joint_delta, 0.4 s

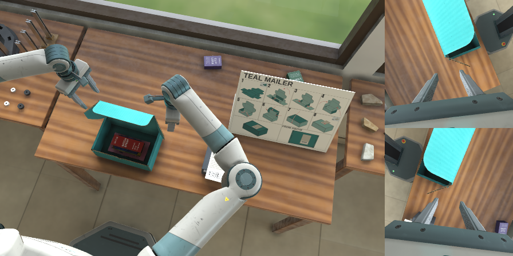R joints 87 34 -79 92 91 -93 -47, 656 -163 195, 0 12 -99, 97 25 3, 68. L joints 101 35 -101 92 103 -79 -48, 654 168 194, 0 -12 -99, -97 23 -2, 68. Torso joints 681. Base. Camera 198 -385 1368, 35 11 -93, 29 -96 0

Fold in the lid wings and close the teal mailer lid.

R496496503580486510577500 L504492503570475518565500 B500500500
